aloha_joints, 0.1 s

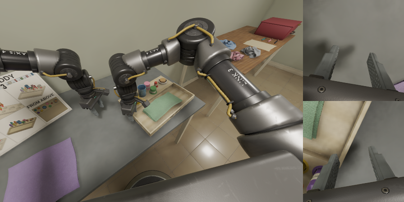R joints 104 -4 -106 98 -72 12 123, 456 19 82, 0 -1 -100, -93 37 0, 50. L joints 113 23 -124 103 -61 15 56, 528 206 83, 0 0 -100, -93 36 0, 49. Torso joints 661. Base. Head -11 49. Camera 127 -16 554, 65 -13 -75, -20 -98 0
[1.964, 0.409, -2.172, 1.802, -1.068, 0.254, 0.976, 0.45, 1.823, -0.061, -1.850, 1.704, -1.252, 0.209, 2.138, 0.46, 0.661, 0.000, 0.000, 0.000, -0.200, 0.850]

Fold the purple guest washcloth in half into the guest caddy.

[1.965, 0.414, -2.173, 1.806, -1.066, 0.252, 0.975, 0.45, 1.824, -0.066, -1.850, 1.701, -1.253, 0.210, 2.140, 0.46, 0.661, 0.000, 0.000, 0.037, -0.200, 0.850]
